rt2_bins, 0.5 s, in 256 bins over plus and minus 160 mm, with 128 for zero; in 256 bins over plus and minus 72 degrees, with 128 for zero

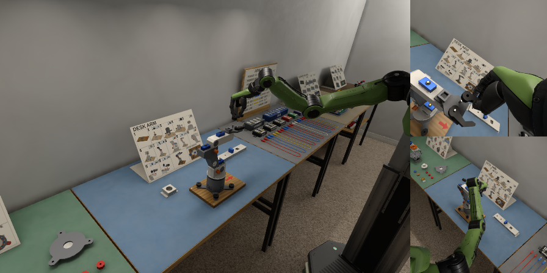R 601 -554 378, 7 1 -100, 36 -93 1, 7, tips 15 34 124, 24 56 126, 7 56 125, -10 43 56. Base. Camera 1311 309 826, -47 -75 -46, -86 50 6

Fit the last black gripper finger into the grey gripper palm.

0 130 129 113 129 126 125 255 128 128 128 128 128 128 128 128 128 128 128 128 128 128 128
